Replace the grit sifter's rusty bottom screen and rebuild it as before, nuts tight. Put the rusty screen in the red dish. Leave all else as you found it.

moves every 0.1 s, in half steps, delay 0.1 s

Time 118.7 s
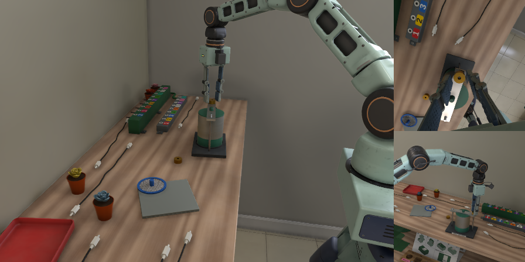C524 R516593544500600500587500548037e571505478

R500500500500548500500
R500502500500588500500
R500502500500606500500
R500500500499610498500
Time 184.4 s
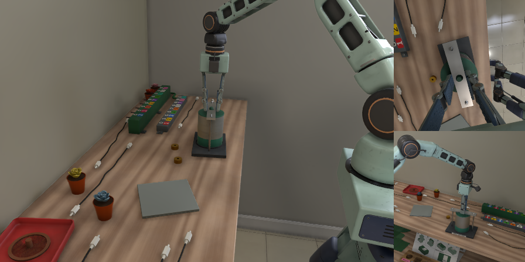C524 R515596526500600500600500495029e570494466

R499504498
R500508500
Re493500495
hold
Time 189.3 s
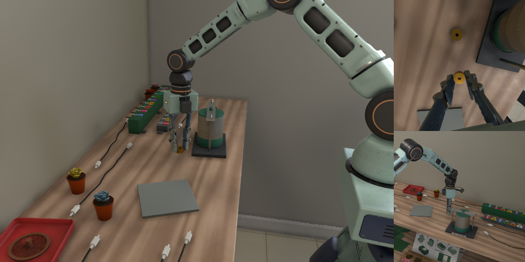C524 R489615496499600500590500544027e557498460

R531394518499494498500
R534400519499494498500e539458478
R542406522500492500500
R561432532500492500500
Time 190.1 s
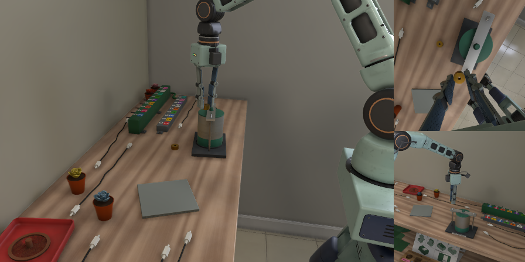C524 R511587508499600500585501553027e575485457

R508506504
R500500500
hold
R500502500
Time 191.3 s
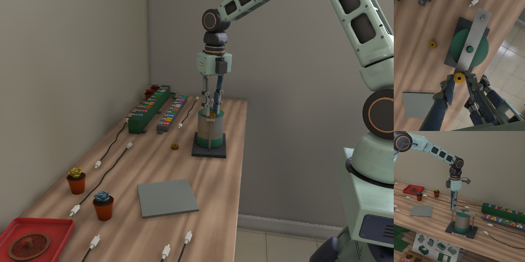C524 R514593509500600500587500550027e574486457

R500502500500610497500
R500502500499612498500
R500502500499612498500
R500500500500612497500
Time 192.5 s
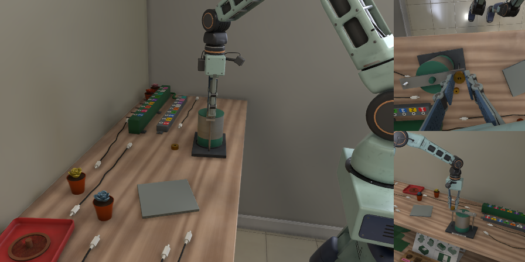C524 R514593509500600500504500400027e565485448

R500494500500546500500
R500494500500592500500
R500496500500606500500
R500496500499608498500
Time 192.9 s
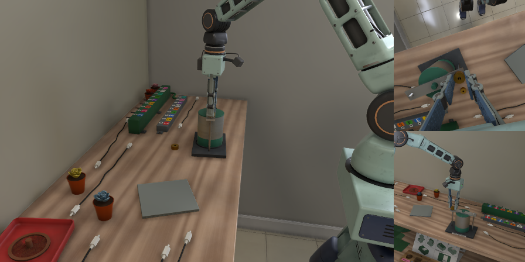C524 R514593509500600500462500407027e563486446

R500496500499610498500
R500496500502608499500
R500496500502608499500e475508476
R501498502500608500500
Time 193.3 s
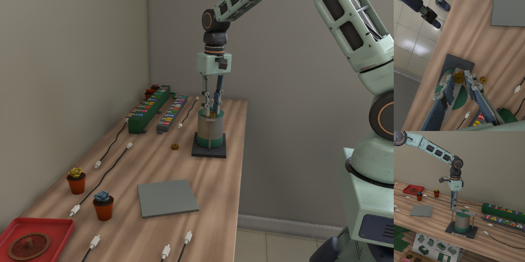C524 R514593509500600500406500465027e558487442

R501498502502606499500
R501498502500610497500
R501498502500610497500
R501498502500610497500
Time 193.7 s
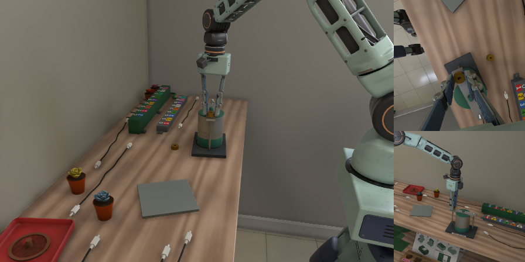C524 R514593509500600500411500545027e553489438

R501498502502608499500
R501500502502608499500
R501500502500610497500
R501500502500610497500
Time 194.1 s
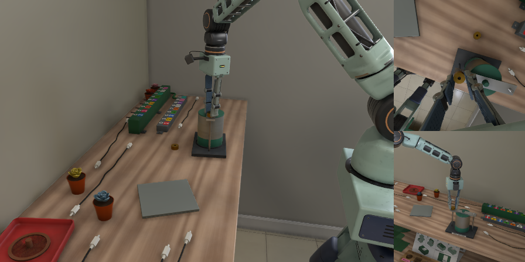C524 R514593509500600500471500596027e548492434

R501500502499610498500e468524480
R501500502500608500500
R500500503502610499500
R500502503500602497500
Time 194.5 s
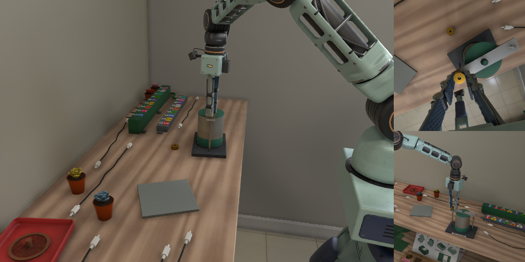C524 R514593509500600500550500586027e542497430

R500502503500564500500
R500502503500522500500
hold
hold
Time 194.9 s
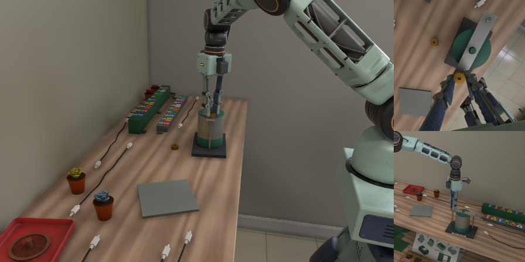C524 R514593509500600500580500560027e540499429

R501502502502498499510
hold
R500502500
hold
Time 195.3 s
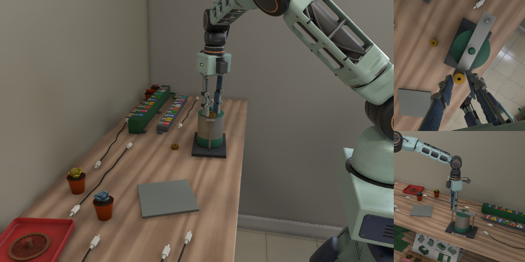C524 R514593509500600500579499561037e540499429

R502500499498492501500
R502500499498454501500
R500500500500412500500
R500500500501392502500
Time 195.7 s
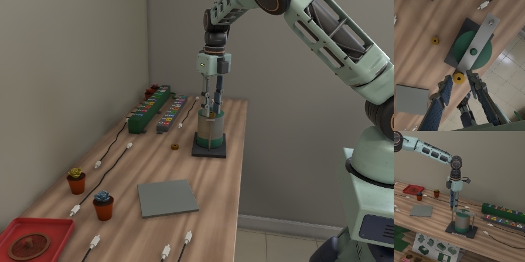C524 R514593509500600500563500578037e542497430

R500500500501388502500
R502500499500388500500
R500500500500390500500
R498500501498390501500
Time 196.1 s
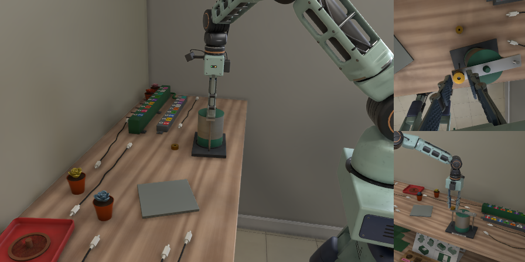C524 R514593509500600500484500599037e548492434

R502500499498390501500
R500500500501390502500e522488513
R500500500501390502500
R500500500500388500500
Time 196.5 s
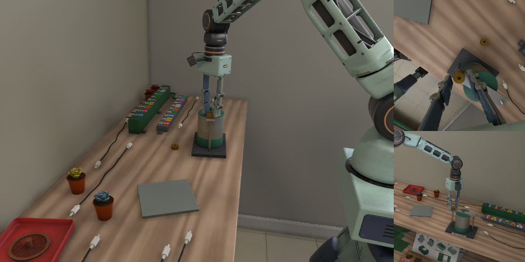C524 R514593509500600500416500555037e553489438

R500500500500390500500
R500498500500388500500
R502500499500390500500
R500500500498390501500
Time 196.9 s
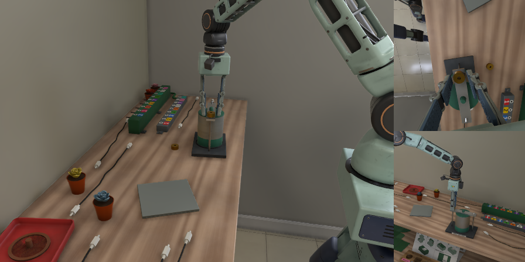C524 R514593509500600501403500474037e558487442

R500500500498388501500
R500500500500390500500
R500500500500388500500
R500500500500388500500
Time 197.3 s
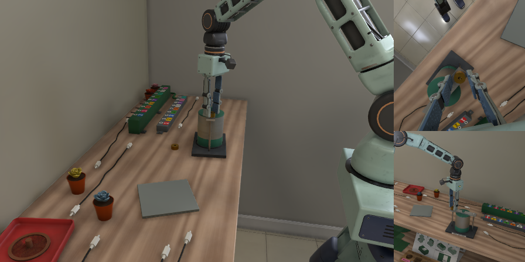C524 R514593509500600500455500411037e563486447

R500498500498390501500
R500498500498390501500
R500500500501390502500
R500500500501390502500
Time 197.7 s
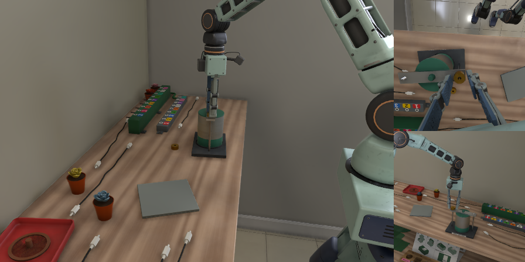C524 R514593509500600500536500407037e567485451

R502500499500390500500
R500500500500388500500
R500502500498390501500e512502514
R500500500498390501500
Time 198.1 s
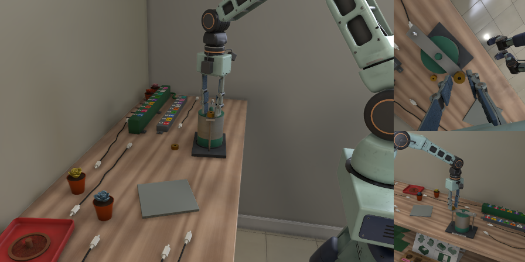C524 R514593509500600500593500464037e571486454

R500500500500390500500
R500500500500388500500
R500500500498394501500
R500500500498438501500
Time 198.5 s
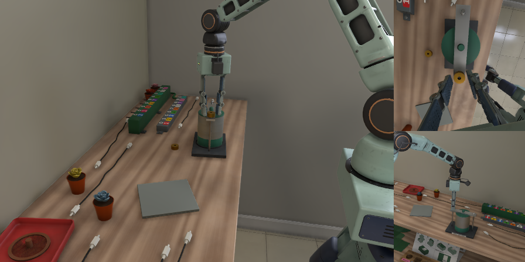C524 R514593509501600500589499545037e574486458

R500500500501478502500
hold
R500500500500500500481
R500500500
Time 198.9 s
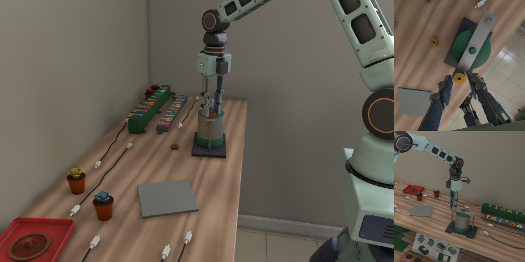C524 R514593509500600500579500561037e575486458

hold
hold
hold
hold
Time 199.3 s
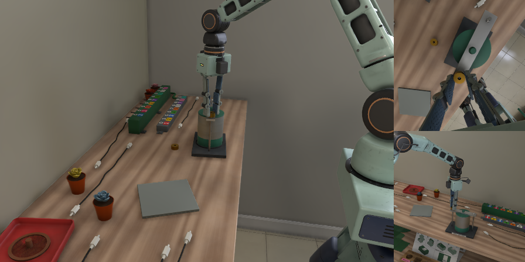C524 R514593509500600500579500561027e575486458

R500500500500508500500
R500500500500548500500
R500500500500588500500
R500500500500606500500
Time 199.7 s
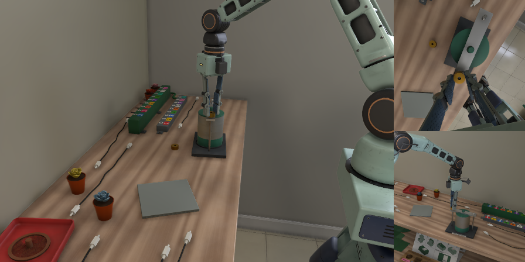C524 R514593509500600500591500541027e574486457

R500500500500612500500
R500500500500612497500
R500500500500612497500
R500500500499612498500
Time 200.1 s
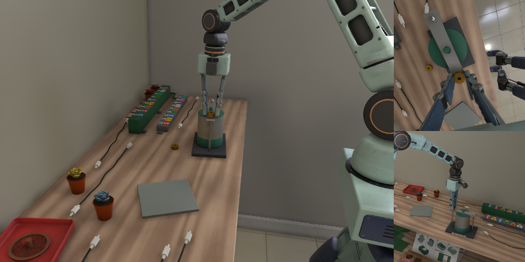C524 R514593509500600500591500459027e570485453

R500500500499610498500
R500500500500612497500
R500500500500610497500
R500500500499610498500
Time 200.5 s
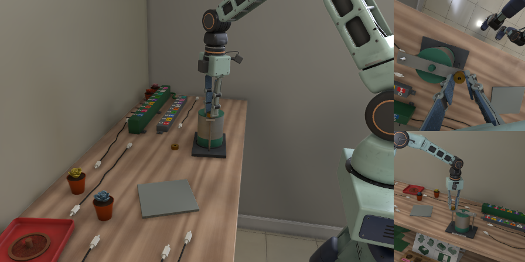C524 R514593509500600500531500405027e566485449

R500500500499612498500
R500500500499612498500
R500500500499612498500
R500500500500610500500
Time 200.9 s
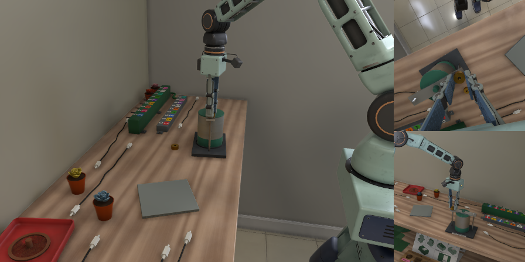C524 R514593509500600500450500413027e562486445

R500500500500612500500
R500500500500614500500e472508479
R500500500500612500500
R501500502500610497500
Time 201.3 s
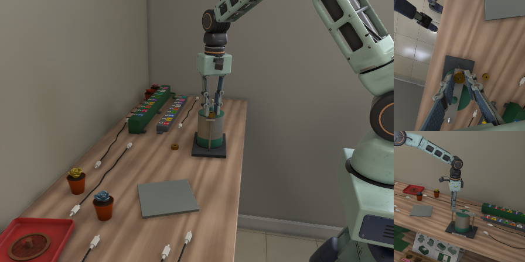C524 R514593509500600500402500479027e557488441

R501500502500610497500
R501500502502612499500
R501500502502612499500
R501500502500610497500
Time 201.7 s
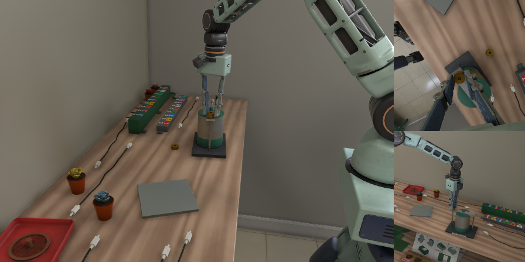C524 R514593509500600500419500559027e552490437

R501500502500612497500
R501500502499610498500
R501500502499610498500
R501500502500612497500
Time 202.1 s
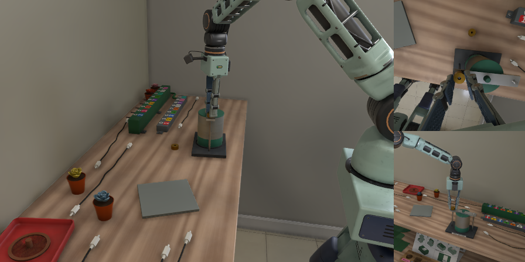C524 R514593509499600500489500599027e547493433

R500500503500612497500e466528479
R500500503499612498500
R500500503500602500500
R500500503502564499500
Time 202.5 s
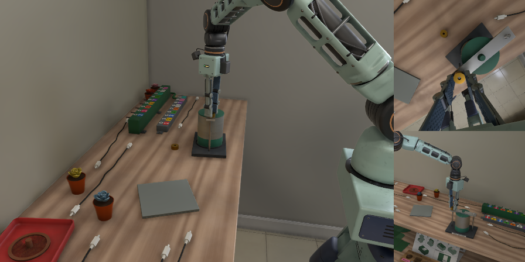C524 R514593509500600500566500575027e540498429

R500500503502524499500
hold
hold
R500500503500498500510
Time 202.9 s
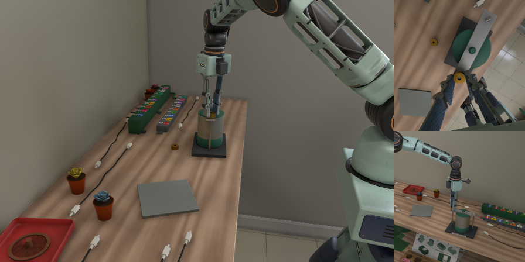C524 R514593509500600500580500560027e540499429

hold
hold
hold
R500502497500492500500
